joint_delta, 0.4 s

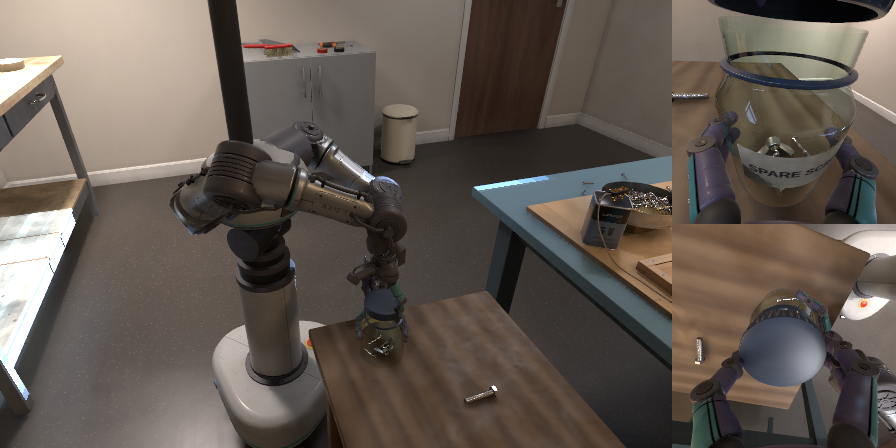R joints 132 22 36 84 -42 -65 -125, 394 -156 783, 2 5 -100, -92 40 0, 60, tips 0 -37 96, 8 34 96, -8 34 97. L joints 62 9 90 82 -20 12 -6, 392 -153 698, 46 -87 -18, -88 -47 0, 71, tips 0 40 96, 8 -42 97, -8 -42 97. Torso joints 106. Camera 605 -685 1293, -42 74 -53, 87 49 -2

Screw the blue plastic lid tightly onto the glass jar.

R488498495504495517503485t500541487i500466492m500466492 L500500500500500500500485t500459492i500537496m500537496
